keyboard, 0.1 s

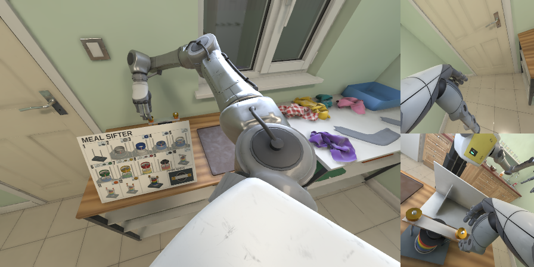R -251 400 536, 0 100 0, 6 0 -100, 45, tips 14 20 134, 26 81 136, 6 81 135, -11 43 71. L -620 255 -161, 0 100 0, 78 0 -62, 104, tips 9 10 133, 25 -112 135, 6 -113 135, -11 -113 131. Base. Head -51 45. Camera 626, 0 71 70, 100 0 0

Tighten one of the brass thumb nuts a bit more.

R> d15 r14 w8 z16 thumb -1 -4 0 index 0 4 0 middle 0 4 0
